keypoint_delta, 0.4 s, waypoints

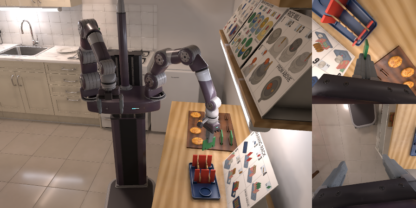R -221 609 1104, 0 100 0, 100 0 4, 94. L 292 822 1158, 1 100 1, -46 0 89, 5. Base. Camera 998, 0 46 89, 100 0 0

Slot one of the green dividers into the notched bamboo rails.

R500500500500500500500500499 L466505390510499497488499500 B500500500
